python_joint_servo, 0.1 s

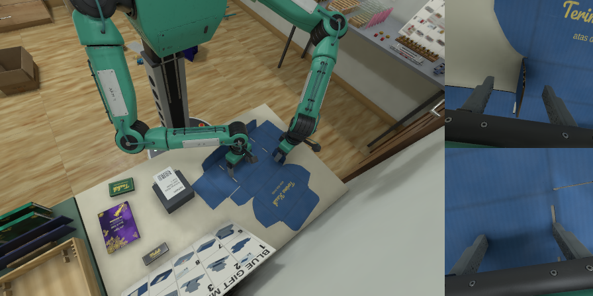R joints 30 14 -59 91 21 -86 49, 535 -15 817, 25 4 -97, 15 -99 0, 96. L joints 75 30 -108 82 79 -63 65, 607 168 857, 0 -1 -100, 14 -99 1, 72. Torso joints 774. Base. Camera 749 -364 1613, -36 37 -86, 61 79 9
right.servo_j([0.520, 0.241, -1.031, 1.596, 0.372, -1.501, 0.854])
right.gripper.move(0.096)
left.servo_j([1.301, 0.527, -1.876, 1.439, 1.383, -1.105, 1.130])
left.gripper.move(0.072)
torso.move(0.774)
base.move(0.000, 0.000, 0.000)

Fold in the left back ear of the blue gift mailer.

right.servo_j([0.510, 0.240, -1.037, 1.561, 0.377, -1.462, 0.839])
left.servo_j([1.301, 0.524, -1.875, 1.433, 1.388, -1.107, 1.126])
torso.move(0.773)
